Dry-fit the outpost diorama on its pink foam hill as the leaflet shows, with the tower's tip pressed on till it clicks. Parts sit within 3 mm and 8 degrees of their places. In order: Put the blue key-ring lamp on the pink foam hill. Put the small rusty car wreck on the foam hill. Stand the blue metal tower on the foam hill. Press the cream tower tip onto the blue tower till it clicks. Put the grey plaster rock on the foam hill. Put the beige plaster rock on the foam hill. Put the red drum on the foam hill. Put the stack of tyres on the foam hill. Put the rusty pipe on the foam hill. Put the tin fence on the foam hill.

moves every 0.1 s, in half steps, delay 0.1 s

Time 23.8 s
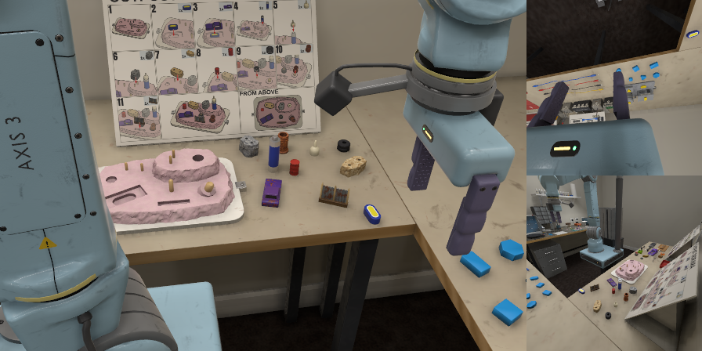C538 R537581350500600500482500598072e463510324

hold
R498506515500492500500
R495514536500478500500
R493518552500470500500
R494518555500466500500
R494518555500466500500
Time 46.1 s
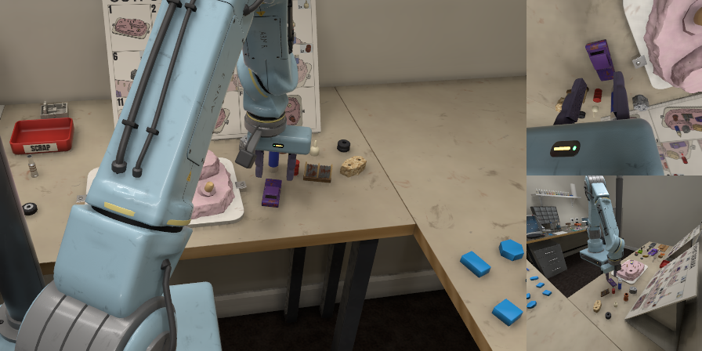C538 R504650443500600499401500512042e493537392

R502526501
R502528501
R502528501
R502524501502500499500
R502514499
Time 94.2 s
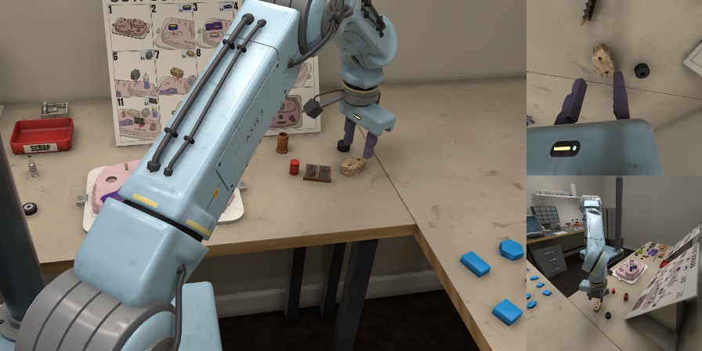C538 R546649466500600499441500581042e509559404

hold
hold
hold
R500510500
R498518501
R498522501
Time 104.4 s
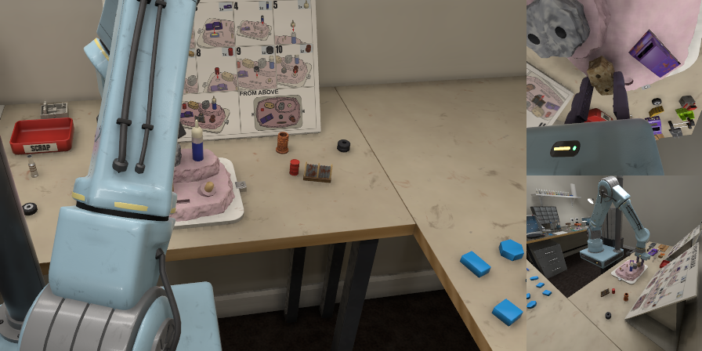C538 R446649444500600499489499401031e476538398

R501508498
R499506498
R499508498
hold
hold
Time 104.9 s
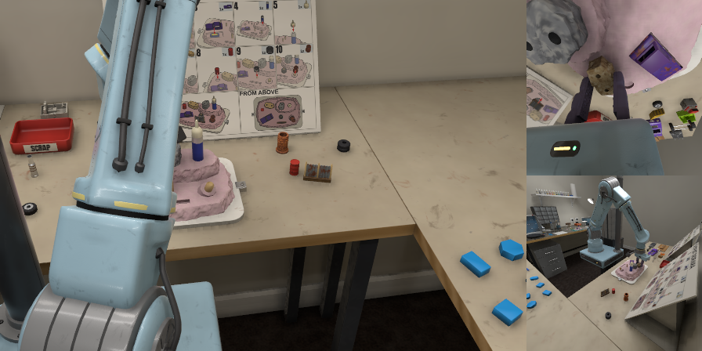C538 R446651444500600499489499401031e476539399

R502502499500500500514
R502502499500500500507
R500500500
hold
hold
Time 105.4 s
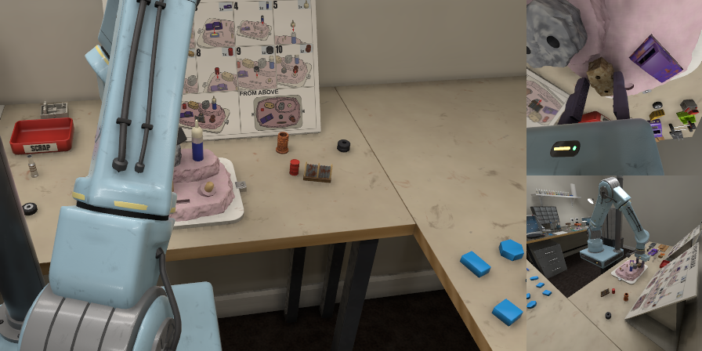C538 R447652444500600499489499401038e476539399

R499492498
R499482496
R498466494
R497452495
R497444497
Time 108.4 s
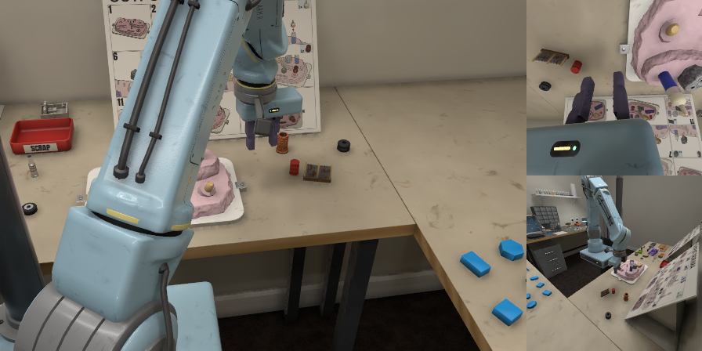C538 R501639447500600499405500468030e494533386

R557524543500530500500
R554524540500528500500
R540524527500518500500
R523526517
R514528513
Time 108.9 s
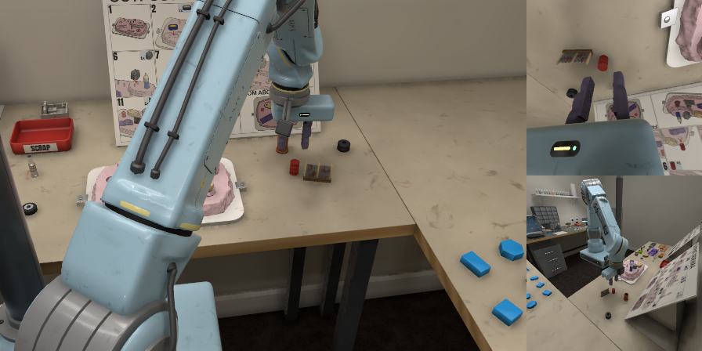C538 R515645457500600499400500491030e500543395

R513526511
R508516508
hold
R500500500
hold
R500502500500500500497
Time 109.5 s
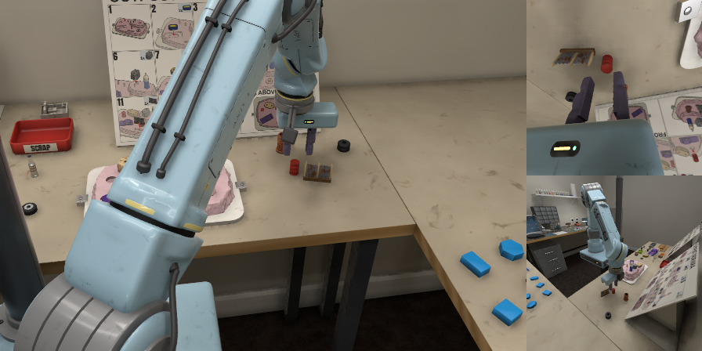C538 R517650459500600499400500490030e502547398

R500514500502500499500
R500526500
R500530500502500499500
R500524500
R502520499
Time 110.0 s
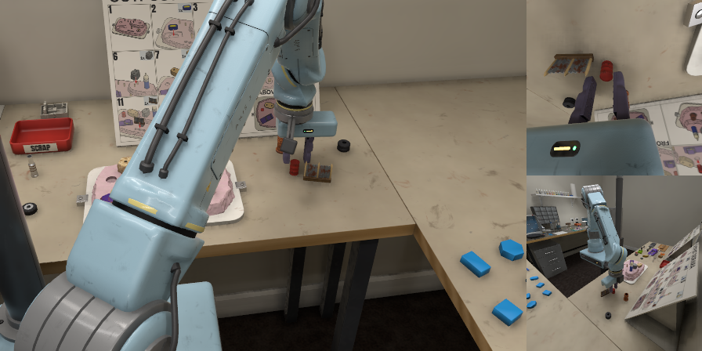C538 R517655459500600500400500490027e503549399

R502520499
R500514500
hold
hold
R500500500500500500487
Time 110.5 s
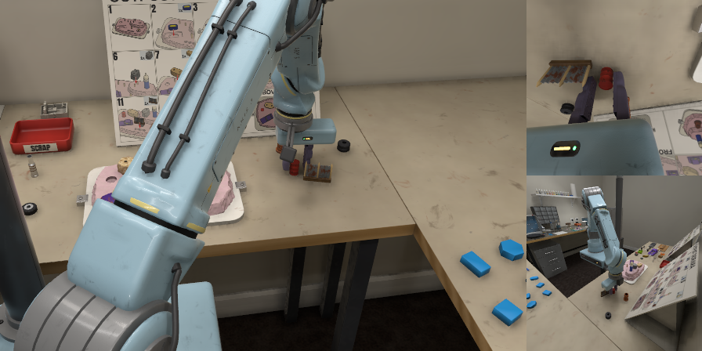C538 R517658459500600500400500490027e504551401

hold
hold
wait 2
R500498500500500500496
hold
hold
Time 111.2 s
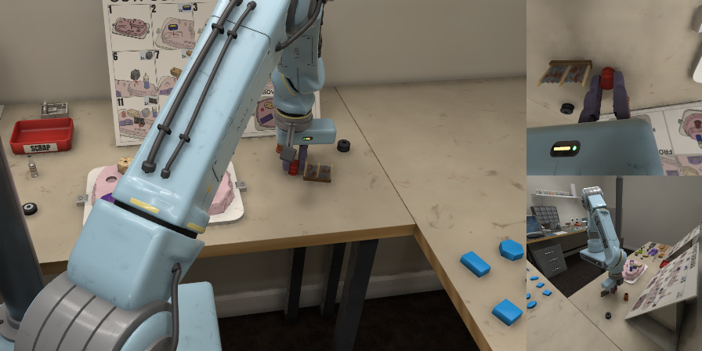C538 R517658459500600500400500490017e504551401

hold
R500486500
R498472501
R498464501
R498466501
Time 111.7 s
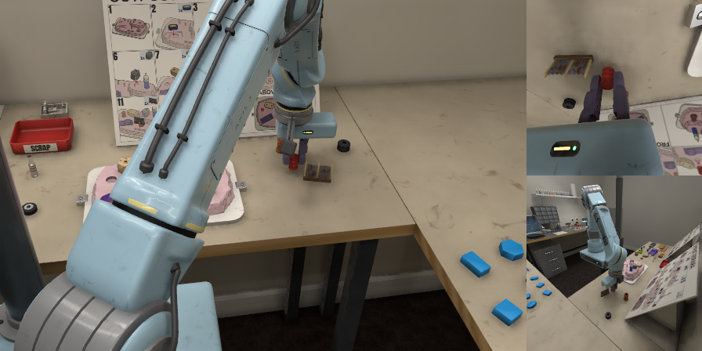C538 R517654459500600500400500490017e503549399

R499466502
R496466499500502500500
R482464486500506500500
R464462472498510501500
R456462466498512501500
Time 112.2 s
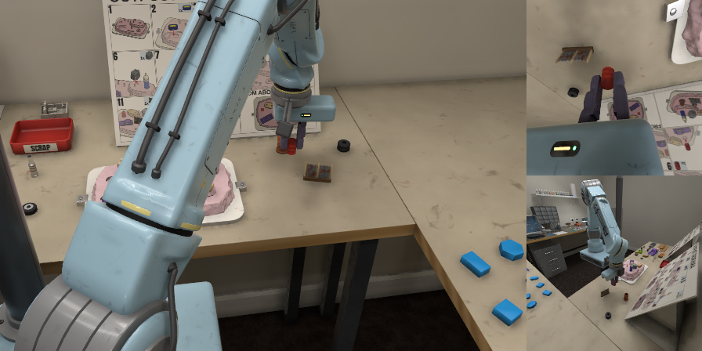C538 R514644457500600500400500494017e501543395

R454464465500512500500
R442476461500514500500
R427490459498516501500
R420496457498518501500
R419496457500518500500
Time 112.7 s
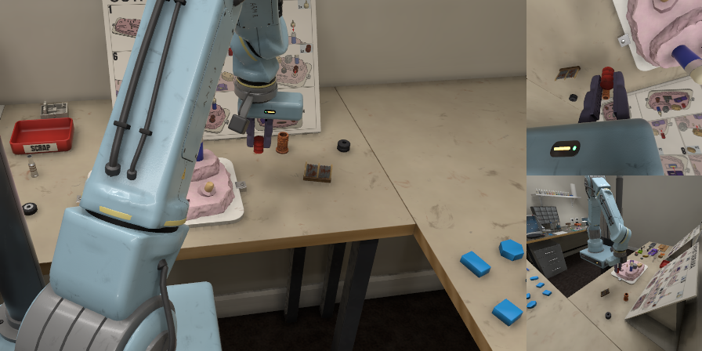C538 R498638447500600500400500507017e490533388

R421496459500518500500
R419496459501518502500
R416498472501518502500
R415502489500520500500
R415504499498520501500
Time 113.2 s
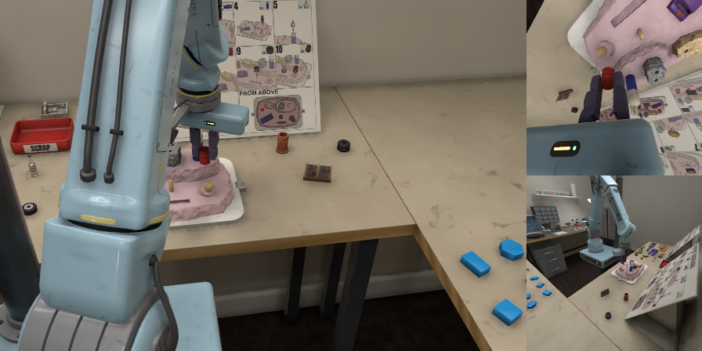C538 R475637437500600500403500525017e478526382

R415502498498520501500
R417502497500520500500
R417506499500518500500
R422512510500518500500
R425518522500518500500
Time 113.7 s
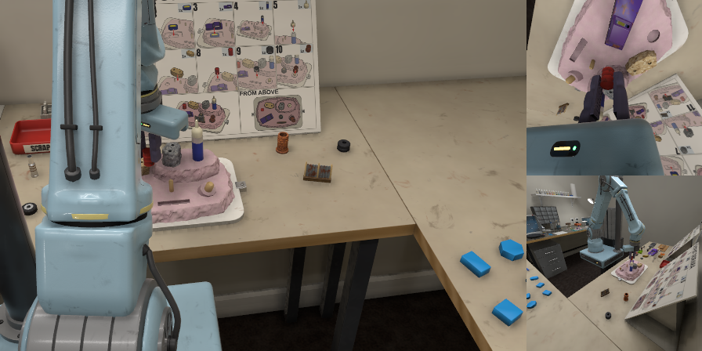C538 R452638437500600500409500542017e464526384

R426524526500518500500e446524529
R432526524500518500500
R457522516
R485520506
R498518501
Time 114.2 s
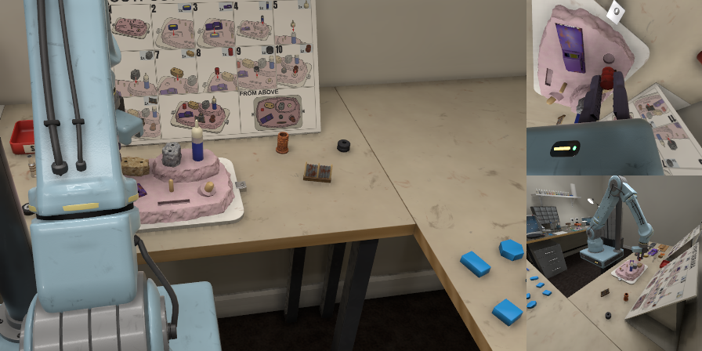C538 R437644443501600500416501554017e452532391

R496516501
R496508501
hold
hold
R499506498500502500500
R499512496
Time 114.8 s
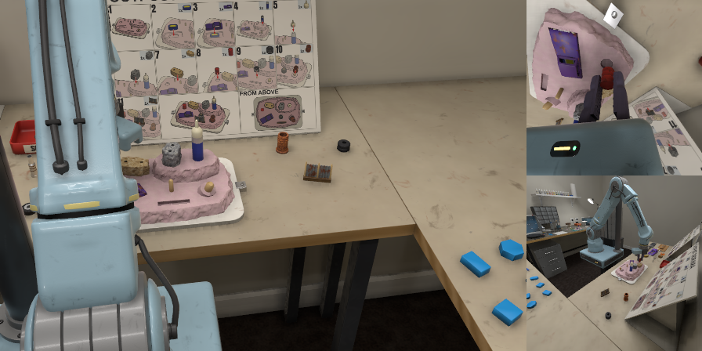C538 R436647443500600500416500554017e451533393

R498514494
R501512496
R499510498
R500508500
hold
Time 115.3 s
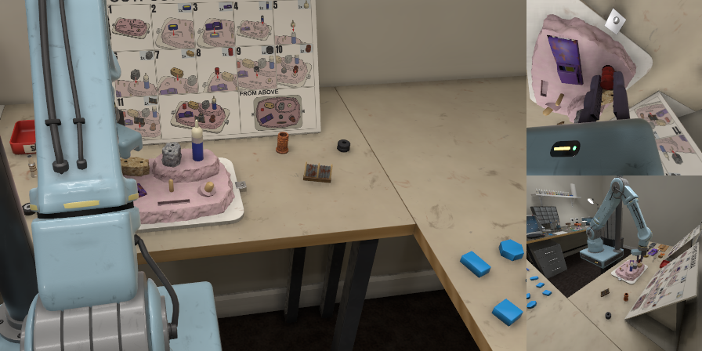C538 R436650442500600500416500555017e451535394

R500502500
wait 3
R502500501
R502502501
R500504500
R498506499
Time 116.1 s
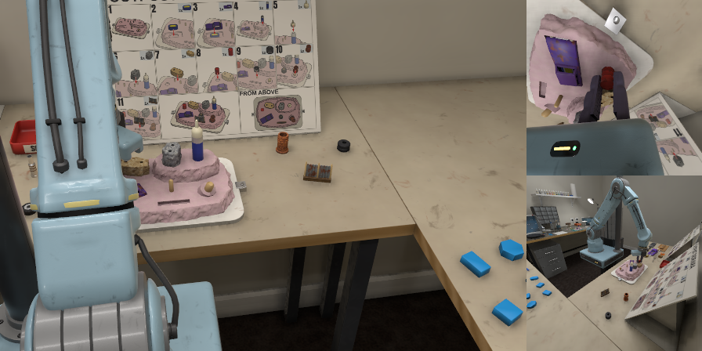C538 R436651442500600500416500555017e451535394

R499506498
hold
hold
hold
R498500501500500500514
R498500501500500500507
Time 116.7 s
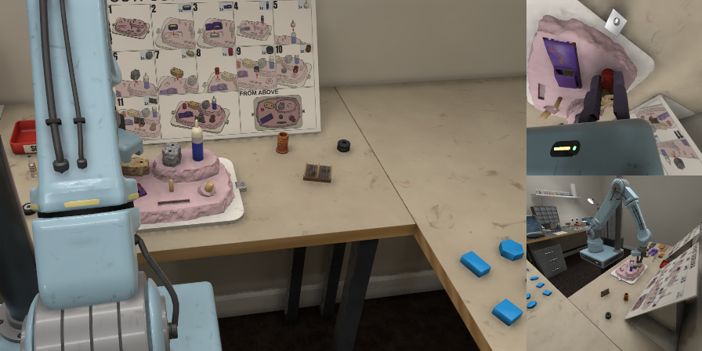C538 R436652442500600500416500554017e450536395

R500500500
hold
R500498500
R496492501
R496478501
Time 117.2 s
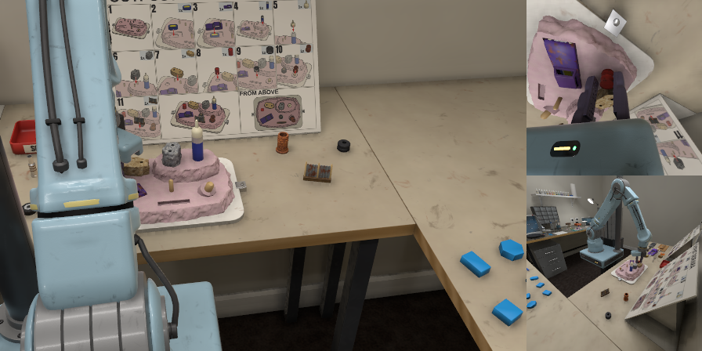C538 R436652442500600500416500554024e450536395

R499462502
R501450502
R500450500
R498462499
R498482501
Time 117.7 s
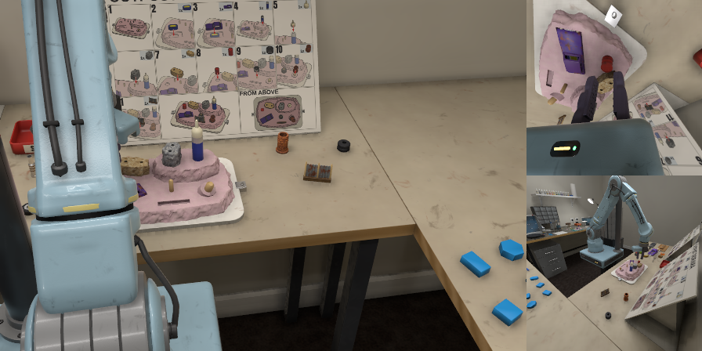C538 R436642442500600500416500554024e452531389

R500496500
hold
hold
R534492487500492500511
R569484472501486502500
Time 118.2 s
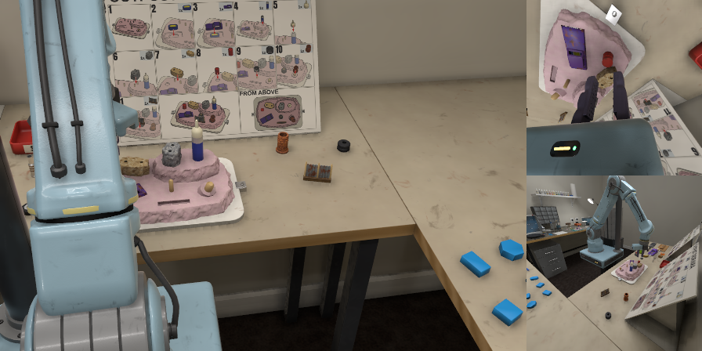C538 R436639442500600500416500554024e452530388

R584480466501484502500
R581484470500482500500
R587488484500482500500
R596490496500482500500
R599494505500482500500
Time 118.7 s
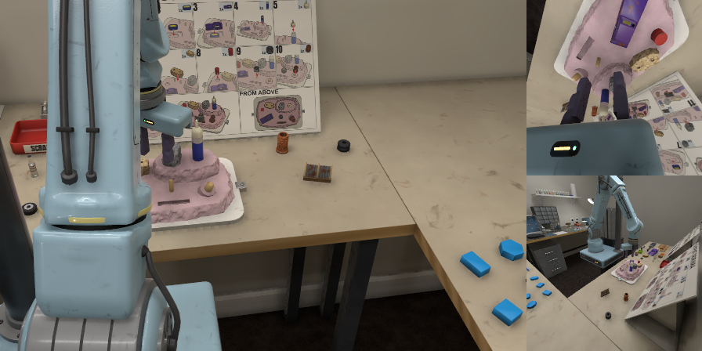C538 R459635435499600501408499540035e465524380

R597496508500482500500
R595498508499482498500
R594500513499482498500
R588504527500484500500
R585510542500484500500
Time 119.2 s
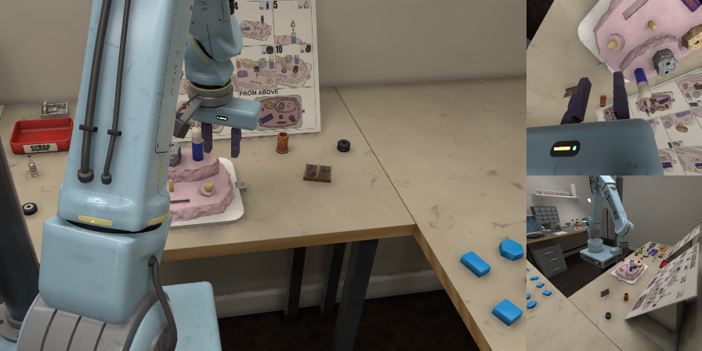C538 R485634438500600500403500523035e479525380

R579514550500484500500
R579514550500484500500
R577516550500486500500
R577516550500486500500
R574518553502488499500
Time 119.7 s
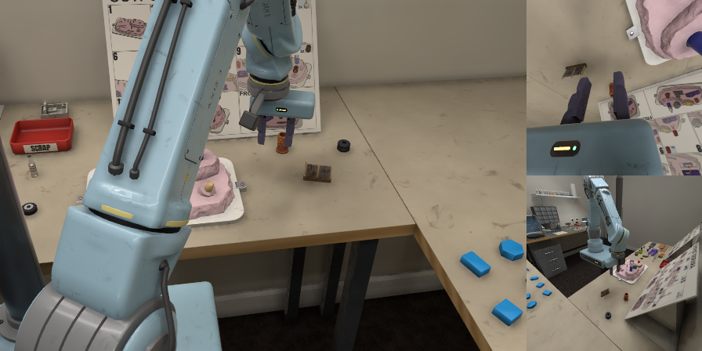C538 R507638451499600499400499509035e492534389

R570518556501490498500
R564518556499490498500
R566518553500490500500
R566518553502490499500
R564518554502490499500
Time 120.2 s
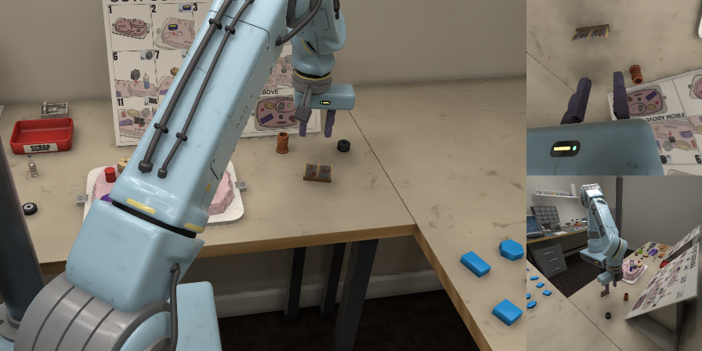C538 R526643466500600500400500498035e504548398

R564520556500490500500
R564522554500490500500
R545522538
R524522521
R514522513
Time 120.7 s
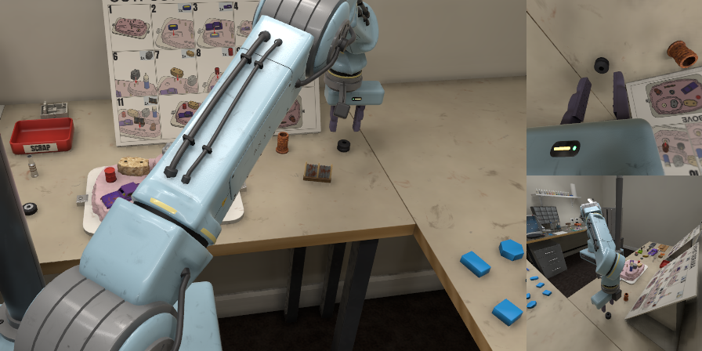C538 R540648478500600500400499491035e512567407

R514520513
R508512508
hold
hold
hold
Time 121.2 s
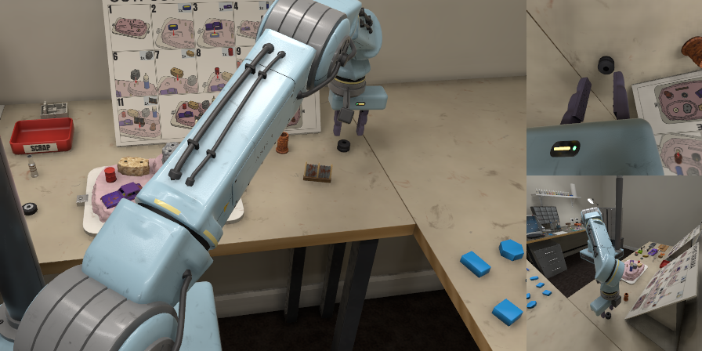C538 R543652480500600500400500491035e513573409

R498518501
R498532499
R498532499
R498522499
R500518500
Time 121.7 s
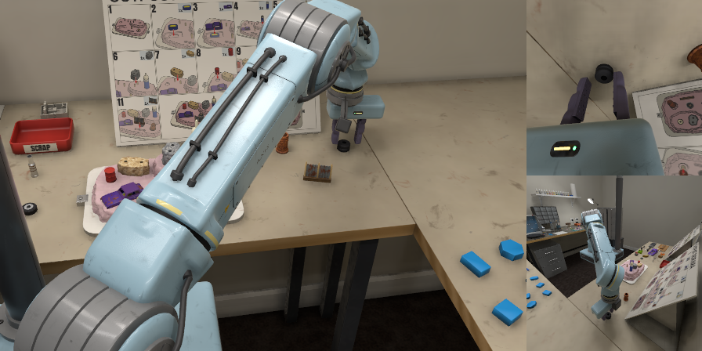C538 R542657480500600500400500491035e514575410

R500518500
R500510500
R500504500
hold
R500500500502500499487
hold
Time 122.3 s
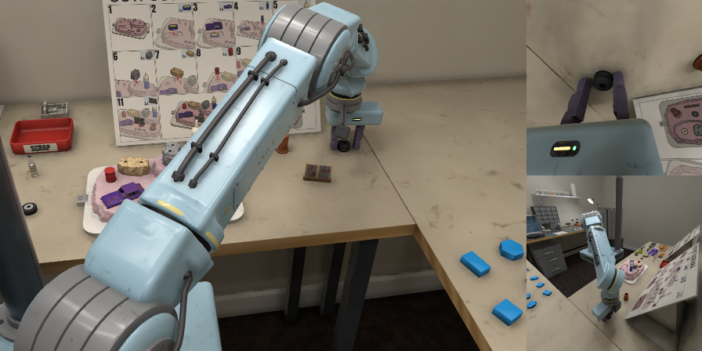C538 R542660480500600500400500491035e514576411

hold
hold
hold
R500500500500500500495
hold
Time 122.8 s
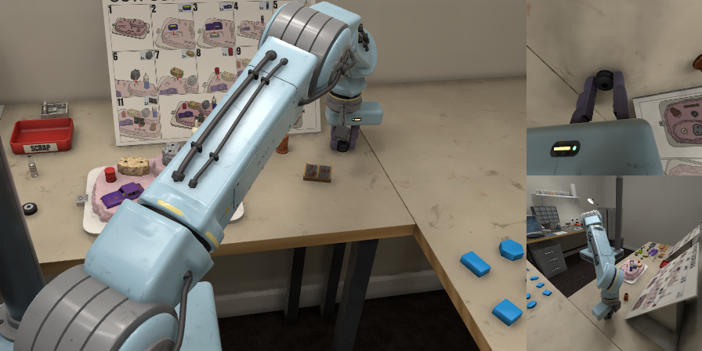C538 R542660480500600501400500491025e514576410

hold
R500488500
R499474498
R498468499
R498470499
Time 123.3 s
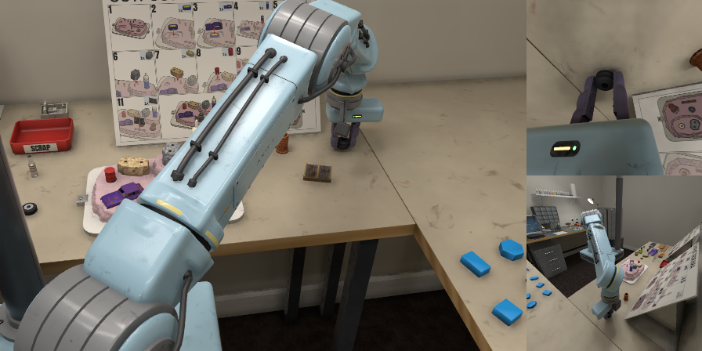C538 R542657480500600501400500491025e514574410

R499468498
R496468493
R480466478
R461460463
R450454453
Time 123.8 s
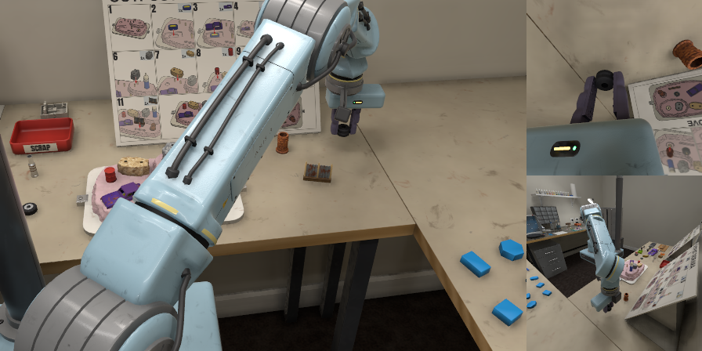C538 R540649477500600501400500491025e512566407

R446458452498498501500
R438472446498496501500
R429486440498496501500
R424490439500494500500
R425494441500494500500
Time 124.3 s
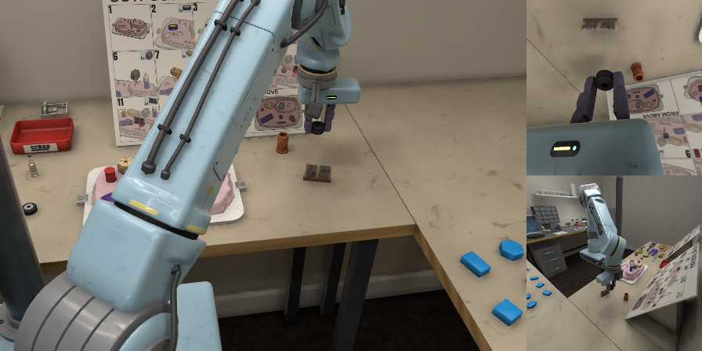C538 R524640463500600500401500489025e504546396

R422494438498494501500
R422494438498494501500
R426494439500494500500
R427494443501494502500
R422496454
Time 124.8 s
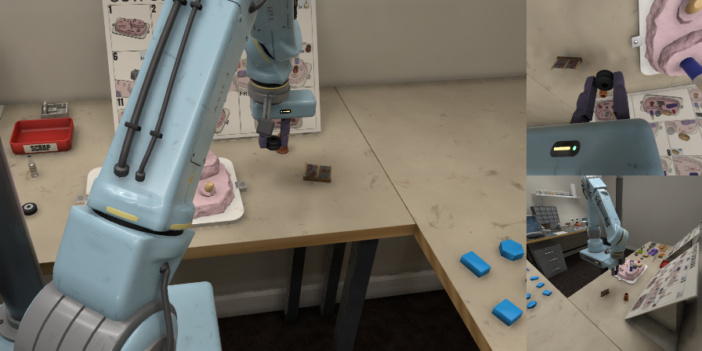C538 R503638447500600501401500483025e494533386

R420500469
R419502476
R419502476
R417502476
R420504480e450490497
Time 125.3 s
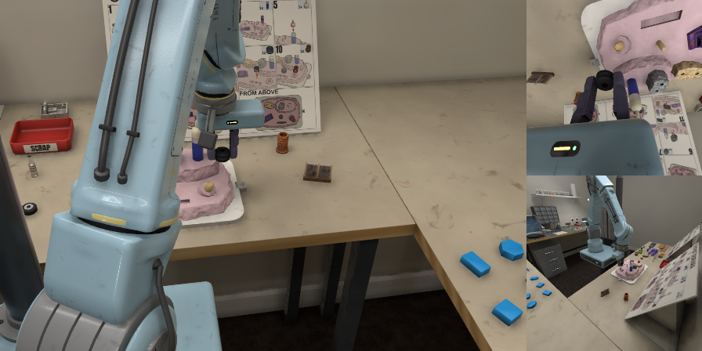C538 R481638437500600501402500482025e483527382

R423512483
R428518486
R455520493
R479518497
R496510501
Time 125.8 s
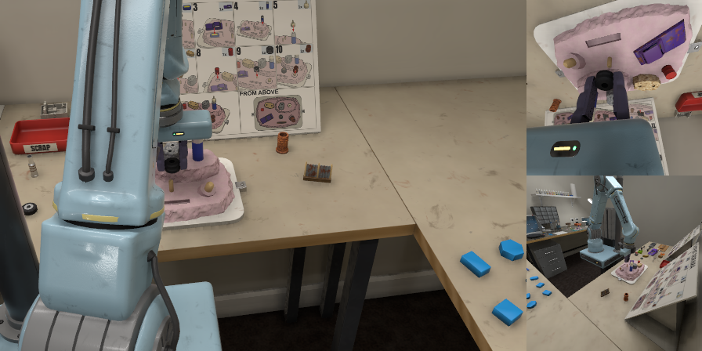C538 R463642433500600500402500482025e472526384

hold
hold
R501506502
R501514502499500498500
R500518500
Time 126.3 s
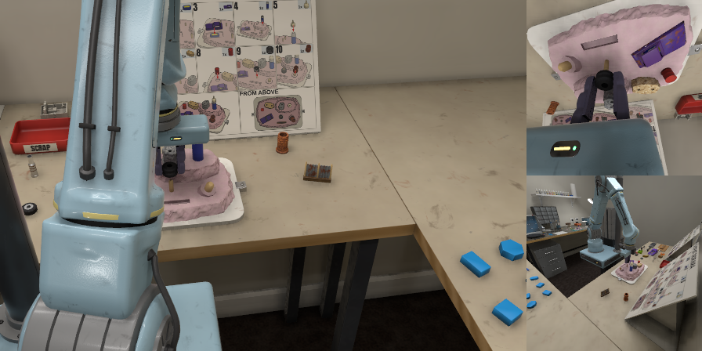C538 R462644433500600500402500482025e472527385

R500516500
R500514500
R500512500
R500510500
R502510499
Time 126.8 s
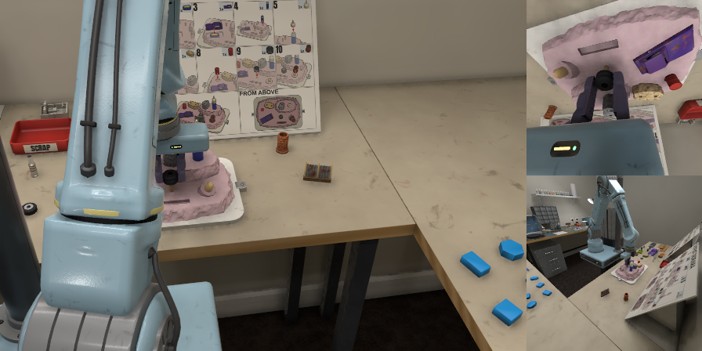C538 R462648434500600500402500482025e471529388

hold
hold
hold
R498504501
R498508499
R499510498
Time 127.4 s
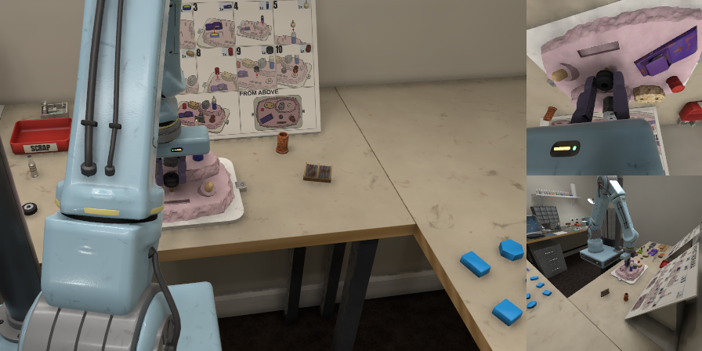C538 R462649433500600500402500482025e471530389

R502510499
R500510500
R500510500
R500512500
R500510500
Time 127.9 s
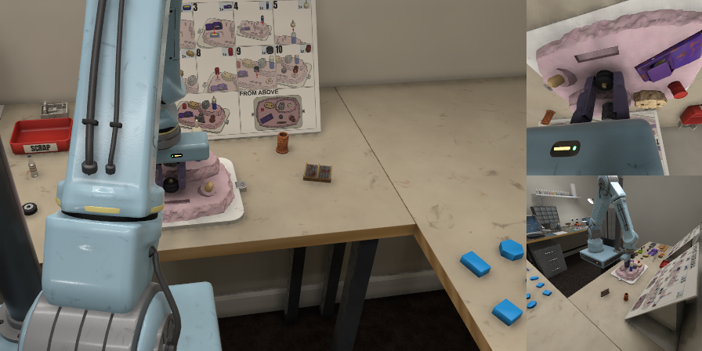C538 R462652433500600500402500482025e471531391

R500506500
hold
hold
R500504500500500500514
R500504500500500500507
hold
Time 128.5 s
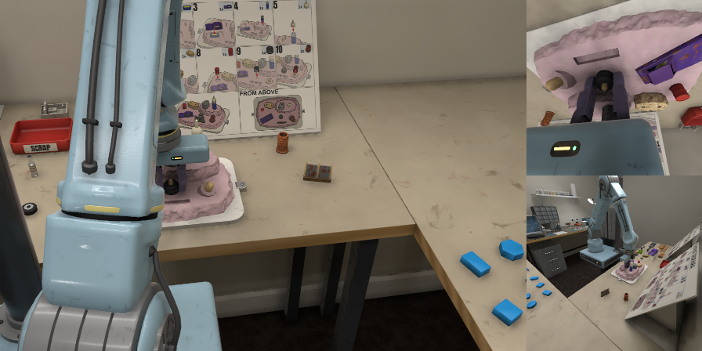C538 R462653433500600500402500482025e471532392

hold
R498496501
R496490501
R496476499
R497460497
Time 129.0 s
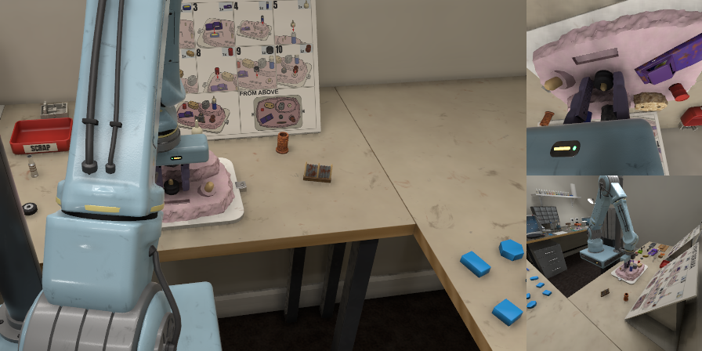C538 R462652433500600500402500482032e471532391

R499450498
R500450500
R500462500
R500482500
hold
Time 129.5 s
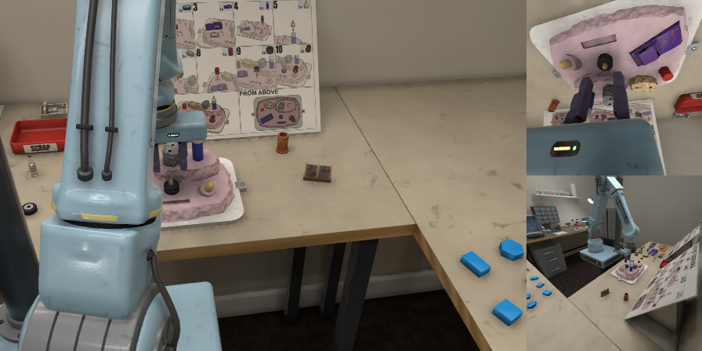C538 R461641433500600500402500482032e471526383

hold
hold
R540494504500496500500
R581486508500490500500
R595484508501486502500
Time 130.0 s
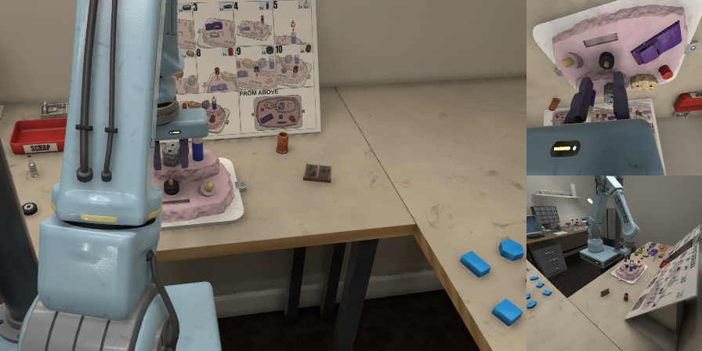C538 R464640433500600500402501481032e473525382

R588486512500486500500
R582492528500484500500
R578498546500482500500
R576502554500482500500
R573502557500482500500
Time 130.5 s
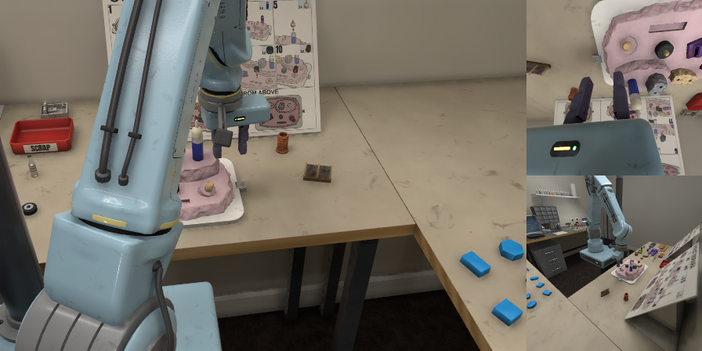C538 R488637440500600500406500467032e487528382

R560506563500484500500
R547514570500488500500
R538520575499488498500
R539520577500488500500
R539518577502488499500
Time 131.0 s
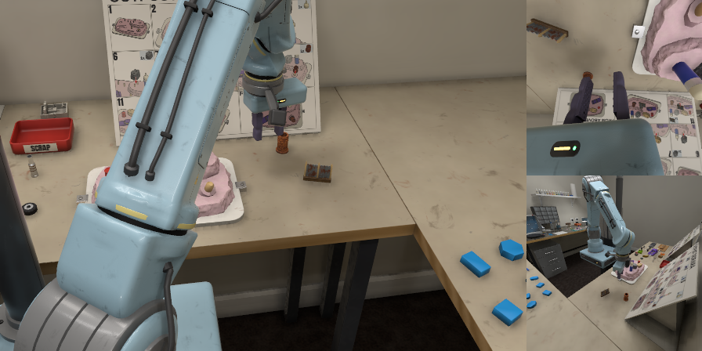C538 R504640458500600500412500453032e497539393

R538516573502490499500
R524518552500494500500
R512520530
R506518517
R504518514
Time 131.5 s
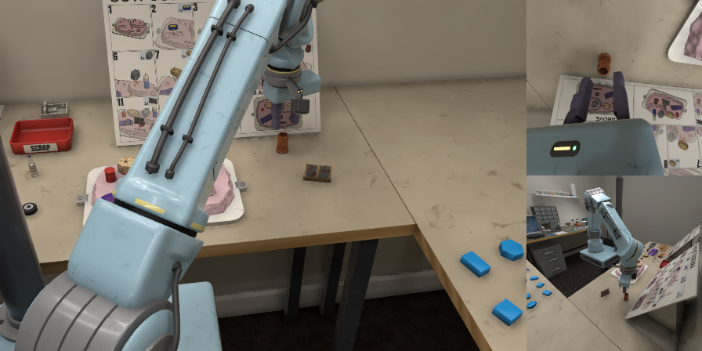C538 R512645473499600499415499447032e502553403

R503510510
hold
R500500500
hold
R500502500
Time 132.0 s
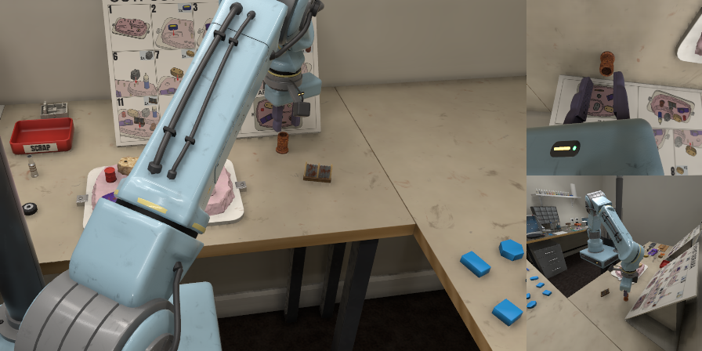C538 R512647475500600500415499447032e502556405

R501512502502498499500
R499524504
R499530502
R498528501
R498526501
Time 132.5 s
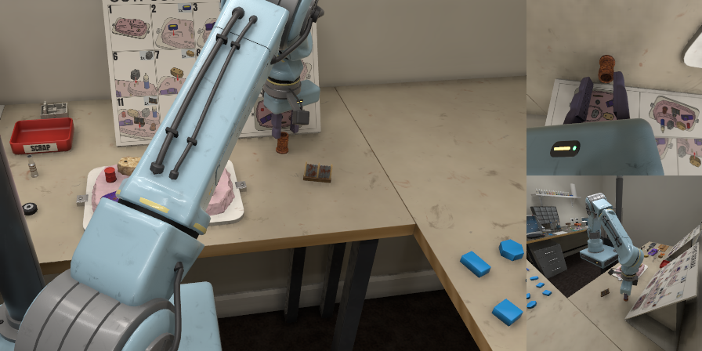C538 R512652476500600501416500446032e503558406

R499522502
R500514500
hold
hold
R500500500500500500485
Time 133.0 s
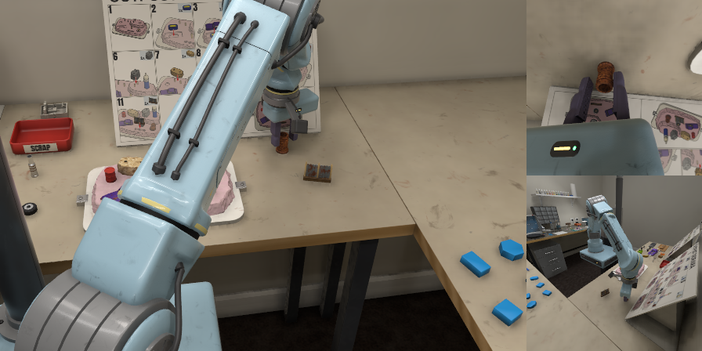C538 R512656476500600501416500446032e503560408

hold
hold
hold
hold
R500500500500500500494
